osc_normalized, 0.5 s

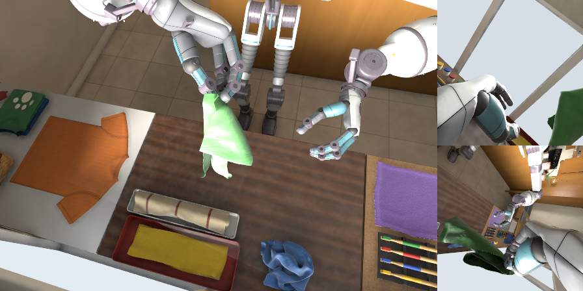R 825 19 1428, 71 45 -54, -67 67 -32, 0, tips 22 50 153, 31 65 155, 6 59 153. L 725 222 1160, 56 -76 -32, -81 -59 0, 46, tips 22 -25 153, 30 -91 155, 6 -92 155. Base. Camera 1101 118 1812, -42 -17 -89, -26 96 -7

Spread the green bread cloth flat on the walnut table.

[0.022, 0.007, 0.014, -0.214, -0.209, 0.336, 0.99, 0.000, 0.000, 0.000, 0.000, 0.000, 0.000, 0.000, 0.000, 0.000, 0.024, -0.033, -0.003, -0.006, -0.005, -0.033, 0.22, 0.000, 0.000, 0.000, 0.000, 0.000, 0.000, 0.000, 0.000, 0.000, 0.000, 0.000, 0.000]
